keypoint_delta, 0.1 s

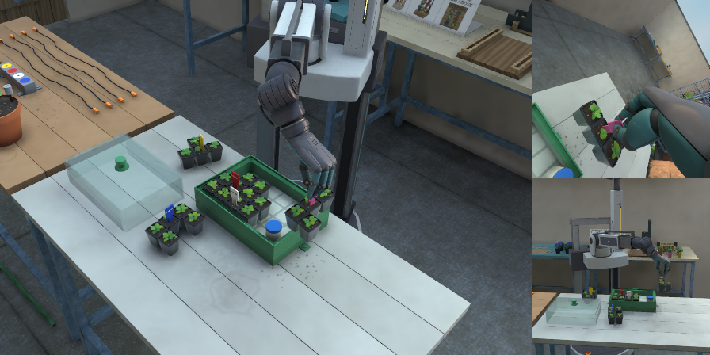R 123 782 899, -10 98 -20, 87 -1 -49, 0, tips 16 43 120, 21 59 122, 4 53 123, -12 53 119, -28 55 107. Base. Camera 1852, 1 64 77, 100 -2 0

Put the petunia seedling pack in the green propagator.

R494500509486500515478500504t499510496i500494498m501492496r500501500l501500500 B500500500
